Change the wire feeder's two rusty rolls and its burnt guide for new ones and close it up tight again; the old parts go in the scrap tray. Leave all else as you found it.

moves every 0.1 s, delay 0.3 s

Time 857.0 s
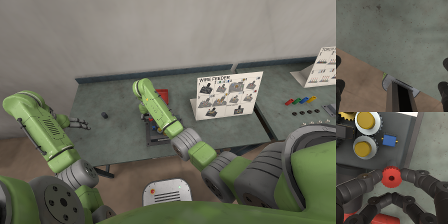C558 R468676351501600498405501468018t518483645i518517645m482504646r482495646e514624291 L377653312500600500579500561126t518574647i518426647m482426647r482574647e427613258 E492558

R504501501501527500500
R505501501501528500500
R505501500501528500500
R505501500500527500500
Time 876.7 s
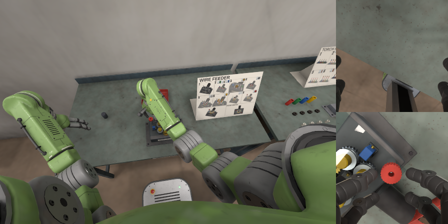C558 R472676351500600498415501553036t518474647i518526646m482525646r482474646e516627289 L377653312500600500579500561126t518574647i518426647m482426647r482574647e428613257 E492558

R495498499501463501500
R495499498500464501500
R496500497500464500500
R496499496501463500500
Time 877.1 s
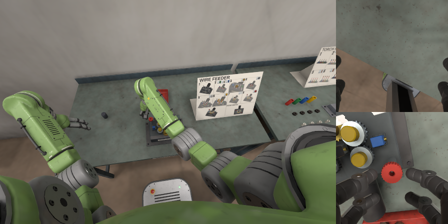C558 R470675352501600498400501500036t518474647i518526646m482525646r482474646e515624291 L377653312500600500579500561126t518574647i518426647m482426647r482574647e428613257 E492558

R497500495500463500500
R497499495500463500500
R498499495500463500500
R499499494500463500500
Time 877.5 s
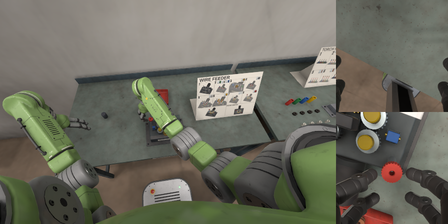C558 R467675351501600499415501447036t518474647i518526646m482525646r482474646e514623290 L377653312500600500579500561126t518574647i518426647m482426647r482574647e428612257 E492558

R499499493500463500500
R500499493500463500500
R501499493500463500500
R501499493500463500500
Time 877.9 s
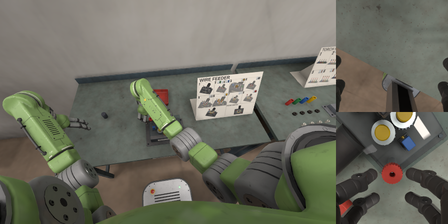C558 R466675349502600500456501410036t518474647i518526646m482525646r482474646e513622289 L377654312500600500579500561126t518574647i518426647m482426647r482574647e428612257 E492558

R502499493500463500500
R502499494500464501500e502494496
R503499494500464500500
R504499494500463500500
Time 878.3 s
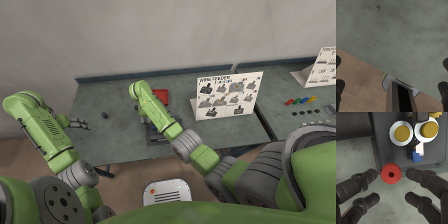C558 R465675347502600501511500401036t518474647i518526646m482525646r482474646e514621287 L377653312500600500579500561126t518574647i518426647m482426647r482574647e428612257 E492558

R505499495500463500500
R506500495500463500500
R506499496500463500500
R506499498500463500500
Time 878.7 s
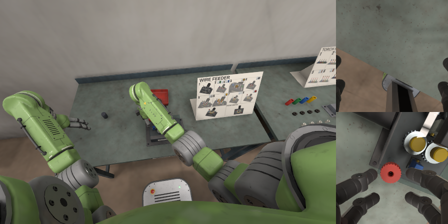C558 R466675344501600501561501421036t518474647i518526646m482525646r482474646e515619285 L377653312500600500579500561126t518574647i518426647m482426647r482574647e428612257 E492558

R507499499500463500500
R506499499500463500500
R506499499500463500500
R507500500500463500500
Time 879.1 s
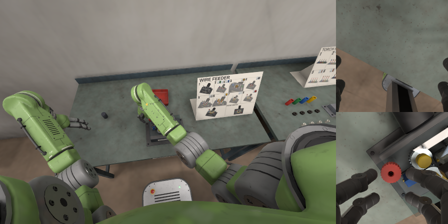C558 R468675343500600501594500466036t518474647i518526646m482525646r482474646e517618283 L377653312500600500579500561126t518574647i518426647m482426647r482574647e427613257 E492558

R507500501500464500500
R507500501500464500500
R506499502500463500500
R506499502500463500500
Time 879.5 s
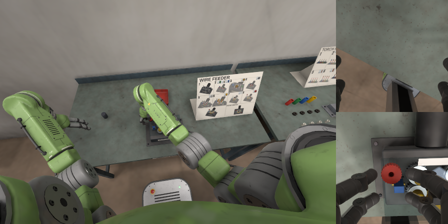C558 R470675343499600501598500521036t518474647i518526646m482525646r482474646e519617282 L377653312500600500579500561126t518574647i518426647m482426647r482574647e427612257 E492558

R505500502500467500500
R504500502500475500500
R502500501500484500500
hold
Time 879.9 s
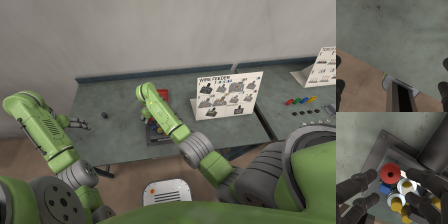C558 R472675344499600501572500569036t518474647i518526646m482525646r482474646e520615283 L377653312500600500579500561126t518574647i518426647m482426647r482574647e427612257 E492558

hold
hold
hold
hold
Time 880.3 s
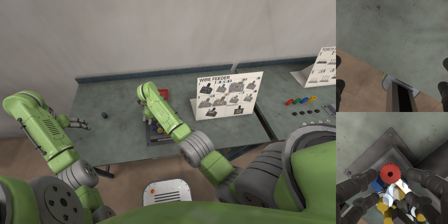C558 R473675345499600500552500586036t518474647i518526646m482525646r482474646e520614283 L377653312500600500579500561126t518574647i518426647m482426647r482574647e427613257 E492558

R501500498
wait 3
R501501500t500505500i500496500m500495500r500505500
R500502500
Rt500505500i500496500m500495500
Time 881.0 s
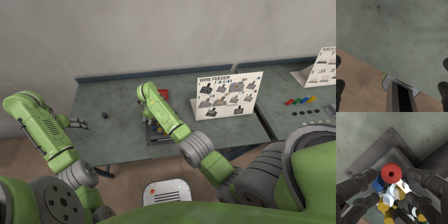C558 R473676345499600500552500585036t518474647i518526646m482525646r482474646e520614283 L377653312500600500579500561126t518574647i518426647m482426647r482574647e427613257 E492558

Rt500505500i500496500m500495500r500505500
Rt500505500i500496500m500495500r500505500
Rt500500499i500496500m500495500r500505500
Rt500499499i500501500m500495500r500505500
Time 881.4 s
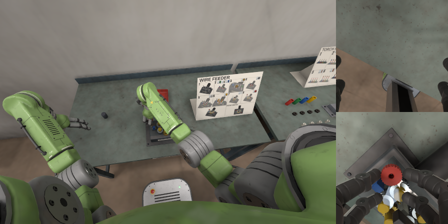C558 R472676345499600500552500585027t518479647i518522646m482520646r482479646e520614283 L377653312500600500579500561126t518574647i518426647m482426647r482574647e427613257 E492558

Rm500495500r500505500
Ri500501500m500495500r500505500
Rm500495500r500505500
Rt500499500m500495500r500505500
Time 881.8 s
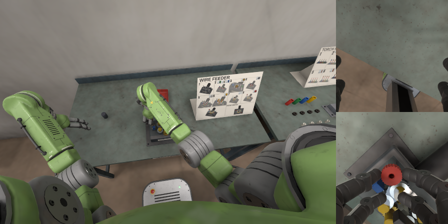C558 R473676345499600500552500585025t518479646i518520647m482515647r482485647e520614283 L377653312500600500579500561126t518574647i518426647m482426647r482574647e427613257 E492558

Rm500495500r500505500
Rm500495500r500505500
Rt500506498i500491497m500492496r500508496
Rt500521492i500471487m500473484r500527484
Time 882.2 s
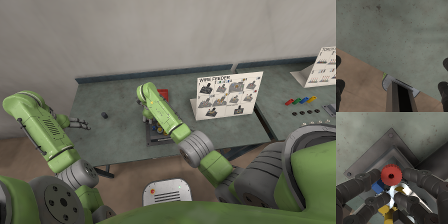C558 R473676345499600500552500585027t518479646i518521647m482509647r482491647e520614283 L377653312500600500579500561126t518574647i518426647m482426647r482574647e427612257 E492558

Rt500500501i500501501m500498500r500503500
Rt500512496i500482493m500481490r500519490
Rt500525488i500464480m500464475r500535475
Rt500534479i500453467m500454460r500545460
R500499498500507500500r500544461
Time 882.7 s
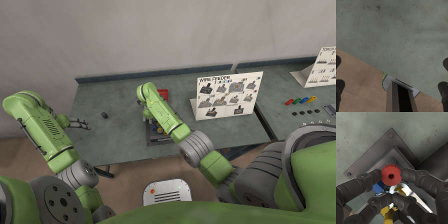C558 R472676345499600500552500585023t518480646i518519646m482506647r482494647e520614283 L377653312500600500579500561126t518574647i518426647m482426647r482574647e427613257 E492558

R499499497500516500500t500534480i500453467r500545461
R499499495500526501500t500531483i500455470m500457464r500543465
R498498494500533501500t500525488i500462478m500463473r500537473
R497498495500537500500t500519492i500470485m500470481r500530481
R496499495500537500500i500468484m500469480r500531480
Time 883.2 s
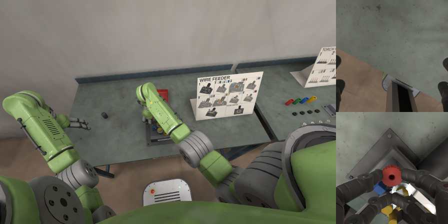C558 R472676344499600500561500579019t518483645i518517646m482504646r482495645e520614283 L377654312500600500579500561126t518574647i518426647m482426647r482574647e428612257 E492558

R495499495500537500500t500524488i500464480m500465475r500535475
R494499496500537500500t501528486i500460476m500461470r500539471
R494499497500537501500t501531483i500456471m500458465r500542466
R495499498500537501500t500533480i500453467m500455460r500545461
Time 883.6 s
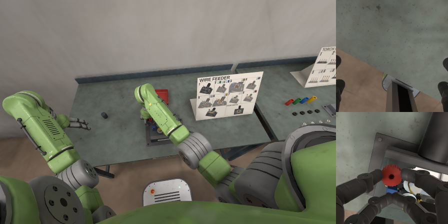C558 R470676343499600501593500537020t518482646i518518646m482505646r482495646e519617282 L377653312500600500579500561126t518574647i518426647m482426647r482574647e427612257 E492558

R495498499500537500500
R494498500500537500500
R494498500500537500500
R495498501500537501500
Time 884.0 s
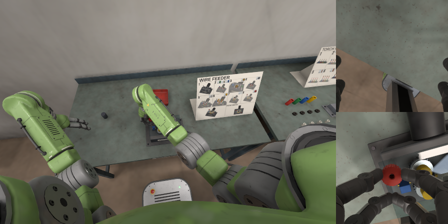C558 R468676343500600501598500483019t519483645i518517646m482504646r482495646e517619283 L377653312500600500579500561126t518574647i518426647m482426647r482574647e427612257 E492558

R495498502500537501500
R496498503500537500500
R496498503501537500500
R496498504501537500500
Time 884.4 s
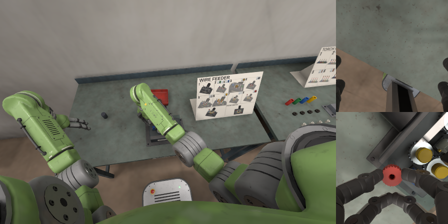C558 R466676344501600501574500433019t518483645i518518646m482504646r482496646e515620284 L377653312500600500579500561126t518574647i518426647m482426647r482574647e427612257 E492558

R497497504500537501500
R498497505500537501500
R498497505500537500500
R499497505501537500500
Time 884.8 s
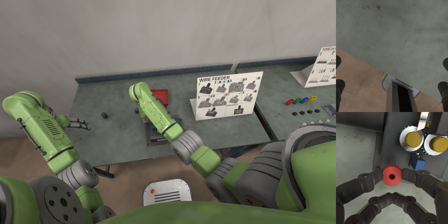C558 R465676346502600501528500404019t518483645i518518646m482504646r482496646e514621287 L377653312500600500579500561126t518574647i518426647m482426647r482574647e427613257 E492558

R500497506501537500500
R501497506501537500500
R501497506501537500500
R502497505501538500500
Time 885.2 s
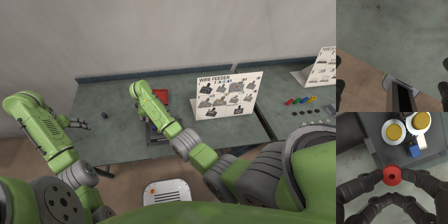C558 R465676348502600500473500404019t518483645i518518646m482504646r482496646e513622289 L377653312500600500579500561126t518574647i518426647m482426647r482574647e427613257 E492558

R503497505501538501500e501498503
R504498505500537501500
R504498504500537500500
R505498504501537500500
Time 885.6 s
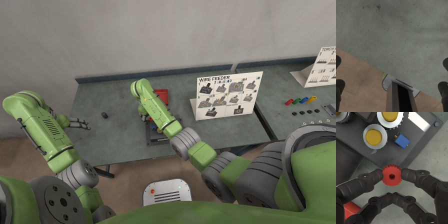C558 R466676350502600499426501433019t518483645i518517646m482504646r482496646e513623291 L377653312500600500579500561126t518574647i518426647m482426647r482574647e427613258 E492558

R505497503501537500500
R505497503501537500500
R506498502501537500500
R506498500501538500500
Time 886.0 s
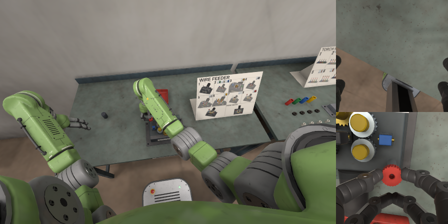C558 R469677351501600498402500483019t519483645i518517646m482504646r482496646e514624291 L377653312500600500579500561126t518574647i518426647m482426647r482574647e427613258 E492558

R506498499500538500500
R506498499500537500500
R506498498500537500500
R505498497501538500500
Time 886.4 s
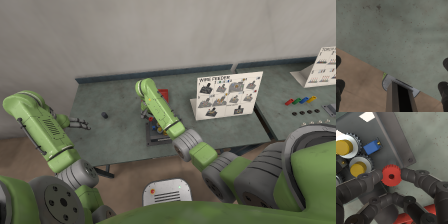C558 R471677351500600499407501537019t518482645i518517645m482504646r482496646e516626290 L377653312500600500579500561126t518574647i518426647m482426647r482574647e427613258 E492558

R505498496501538500500
R505497495500536500500
R504497496500529500500
R503497497500521500500
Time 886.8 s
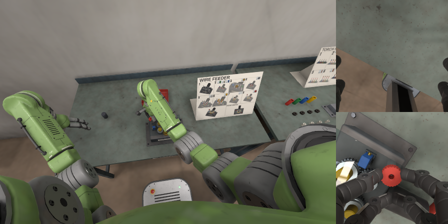C558 R472677349499600499441501581018t518482645i518517645m482504646r482496646e517628288 L377654312500600500579500561126t518574647i518426647m482426647r482574647e428613257 E492558

R503497498500512500500
hold
hold
R502499499 L502496499
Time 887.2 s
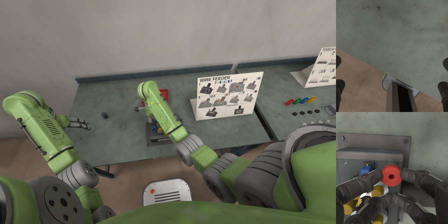C558 R473676347499600499481501598019t518483645i518517646m482504646r482496646e519630286 L378654312500600500579500561126t518574647i518426647m482426647r482574647e428612257 E492558

hold
hold
hold
Rt500528485i500458474m500459468r500540469
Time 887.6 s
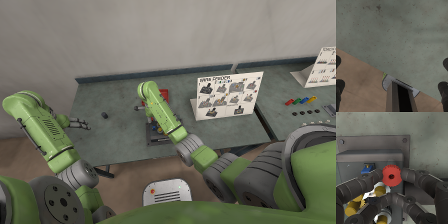C558 R473677347499600499485501599018t518483645i518517646m482504646r482496646e518630286 L378653312500600500579500561126t518574647i518426647m482426647r482574647e428612257 E492558

Rt500513495i500480492m500480490r500519490 L501499498
Rt500499500i500500501m500500501r500500501
Rt500499500i500501500m500501500r500499500
Rt500499499i500501499m500501499r500499499
Rt500499500i500501499m500501499r500499499
Rt500496500i500503499m500504499r500496499
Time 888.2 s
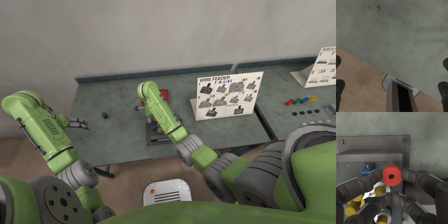C558 R473676347499600499485501599021t518482645i518518646m482505647r482494647e518630286 L377653312500600500579500561126t518574647i518426647m482426647r482574647e428612257 E492558

Rt500490501i500509500m500514500r500486500
R501499499m500517500r500483500
Rt500495501i500504501r500486501
Rt500500501i500499500m500508500
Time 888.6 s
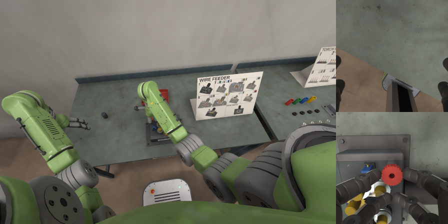C558 R473676347499600499485501599026t518479645i518521646m482508646r482492646e518630287 L377653312500600500579500561126t518574647i518426647m482426647r482574647e428612257 E492558

Rt500503500i500497500
Ri500498500
R501498500500494500500t500502500
R501499502500486500500
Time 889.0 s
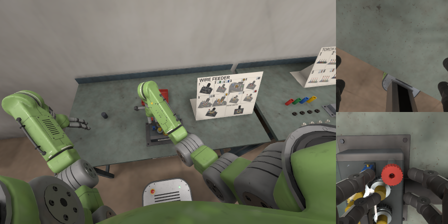C558 R473676347499600499485501599041t518471647i518528646m482524646r482476647e518630287 L377653312500600500579500561126t518574647i518426647m482426647r482574647e427612257 E492558

R500499504500476501500
R499499505500468501500
R498499504500464500500
R497499504501463500500
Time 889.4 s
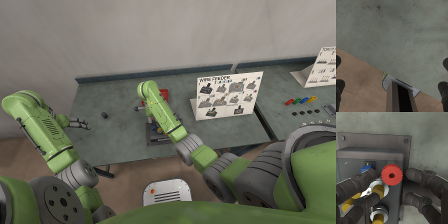C558 R473676348499600499475501597036t518474647i518526646m482526646r482475647e518630287 L377653312500600500579500561126t518574647i518426647m482426647r482574647e427612257 E492558

R497499503501463500500
R497499502500463500500
R497499501500463500500
R496499501500463500500
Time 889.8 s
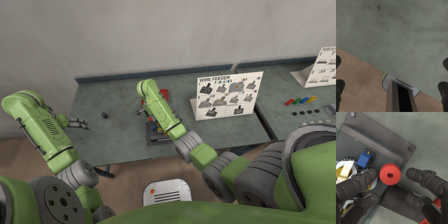C558 R472676350500600499430501572036t518474647i518526646m482526646r482475647e517628289 L377653312500600500579500561126t518574647i518426647m482426647r482574647e427612257 E492558

R496499500500463500500
R496499499500463501500
R496500498500463501500
R496499498500463500500
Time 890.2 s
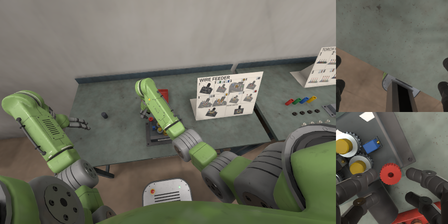C558 R470676351501600499403501524036t518474647i518526646m482526646r482475647e515626290 L377653312500600500579500561126t518574647i518426647m482426647r482574647e428612257 E492558

R495499498500463500500
R495499498500463500500
R496499497500463500500
R497499496500463500500
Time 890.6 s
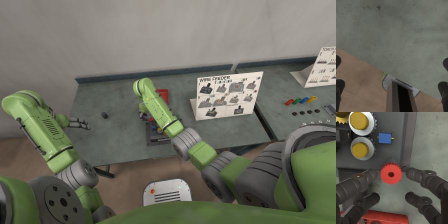C558 R468676351501600499405500469036t518474647i518526646m482526646r482475647e514624291 L377653312500600500579500561126t518574647i518426647m482426647r482574647e428612257 E492558

R498499494500463500500
R498499494500464500500
R499499494500464501500
R500500493500463501500
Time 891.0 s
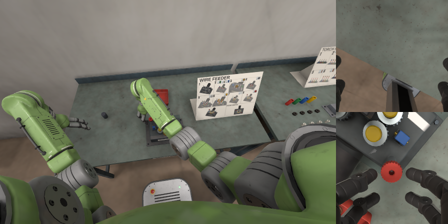C558 R466676350502600499436500423036t518474647i518526646m482526646r482475647e513622290 L377653312500600500579500561126t518574647i518426647m482426647r482574647e428612257 E492558

R501500492501463500500
R501499492501463500500
R502499493500463500500
R503500494499463500500
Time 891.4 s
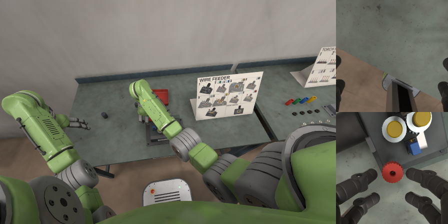C558 R465676348501600500486500401036t518474647i518526646m482526646r482475647e513621289 L377653312500600500579500561126t518574647i518426647m482426647r482574647e428612257 E492558

R503500495500463500500
R504500495500463500500e503494496
R505499495500463500500
R506499495500463500500
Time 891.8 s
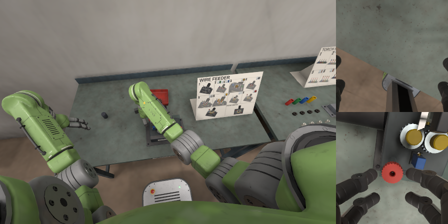C558 R465676346501600501541500409036t518474647i518526646m482526646r482475647e514621287 L377653312500600500579500561126t518574647i518426647m482426647r482574647e428612257 E492558

R506499495500463500500
R506499496500463500500
R507499497500463500500
R507499498500463500500
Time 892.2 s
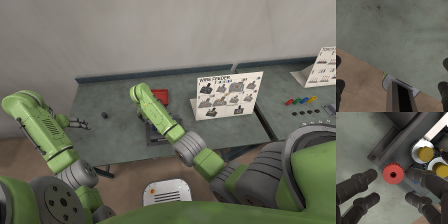C558 R466676344501600501583500445036t518474647i518526646m482526646r482475647e516619284 L377653312500600500579500561126t518574647i518426647m482426647r482574647e427612257 E492558

R507499500500464500500
R508499500500463500500
R507499500500463500500
R506499501500463500500
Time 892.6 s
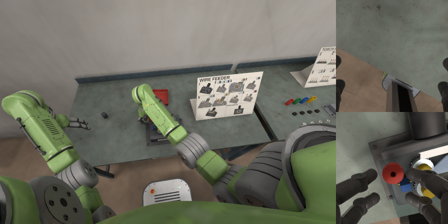C558 R468676343500600501600500497036t518474647i518526646m482526646r482475647e518618283 L377653312500600500579500561126t518574647i518426647m482426647r482574647e427612257 E492558

R506499501500463500500
R505499502500464500500
R504499502500470500500
R503500502500477500500
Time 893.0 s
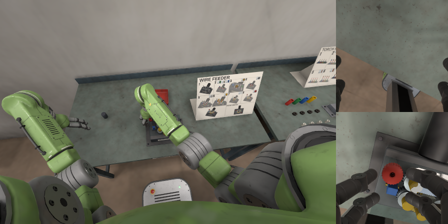C558 R471676343499600501586500550036t518474647i518526646m482526646r482475647e519616282 L377653312500600500579500561126t518574647i518426647m482426647r482574647e427612257 E492558

R502500501500487500500
hold
hold
R502500499500500501500t500502500i500499500m500499500r500502500
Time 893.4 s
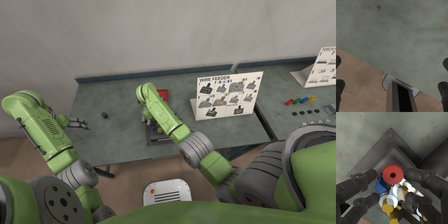C558 R472676344499600500555500583036t518474647i518526646m482526646r482475647e520614283 L377653312500600500579500561126t518574647i518426647m482426647r482574647e427612257 E492558

Rt500505500i500496500m500495500r500505500
R502500499500500500500t500505500r500505500
Rt500505500i500496500m500495500r500505500
Rt500505500i500496500m500495500r500505500
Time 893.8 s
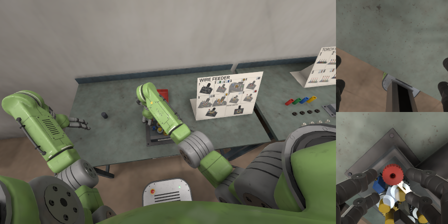C558 R472676345499600500552500586035t518474647i518526646m482526646r482475647e520614283 L377653312500600500579500561126t518574647i518426647m482426647r482574647e427612257 E492558

Rt500505500i500496500m500495500r500505500
Rt500501500i500499500m500495500r500505500
Ri500501500m500495500r500505500
Rt500499499m500495500r500505500
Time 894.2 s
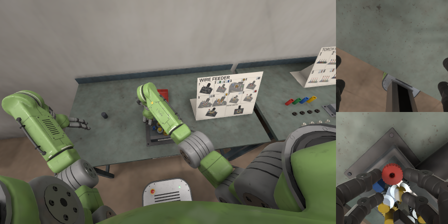C558 R472676345499600500552501586025t518481647i518521646m482520646r482481647e520614283 L377653312500600500579500561126t518574647i518426647m482426647r482574647e427612257 E492558

Rm500495500r500505500
Rm500495500r500505500
Rm500495500r500506500
Rm500495500r500506500
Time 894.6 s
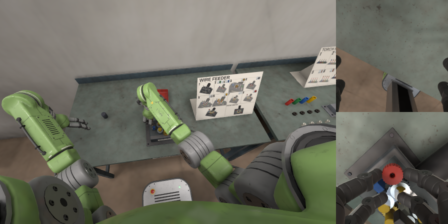C558 R472676345499600500552501586025t518481647i518522647m482514646r482487647e520614283 L377653312500600500579500561126t518574647i518426647m482426647r482574647e427612257 E492558

Rm500495500
Rt500506498i500490497m500491496r500510495
Rt500521492i500469487m500472483r500528482
Rt500532482i500455472m500459466r500542465
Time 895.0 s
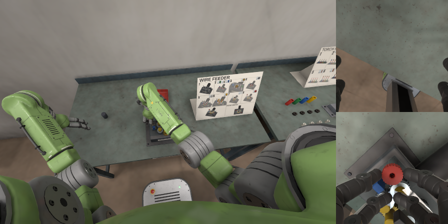C558 R473676345499600500552501586026t518480646i518522647m482508647r482493647e520614283 L377653312500600500579500561126t518574647i518426647m482426647r482574647e427612257 E492558

Rt500534479i500453467m500456461r500544460
R502499498500501500500t500534479m500456462r500544461
R501499497500508500500i500453468m500457463r500544462
R500499497500516500500t500533480
R499498496500526500500
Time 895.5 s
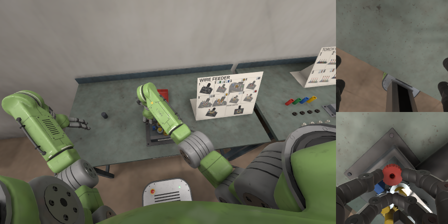C558 R472676344499600500552501586019t518484645i518518646m482505645r482496645e520614283 L377653312500600500579500561126t518574647i518426647m482426647r482574647e428612257 E492558

R498498495500534500500
R497498495500537500500
R497498496501537501500
R497498496501538501500
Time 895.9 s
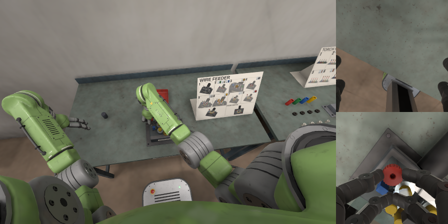C558 R472676344499600500570500572019t518484645i518519646m482505645r482496645e520615282 L377653312500600500579500561126t518574647i518426647m482426647r482574647e428612257 E492558

R497498496500538500500
R496498497500538500500
R496498498500538500500
R496498499500538501500
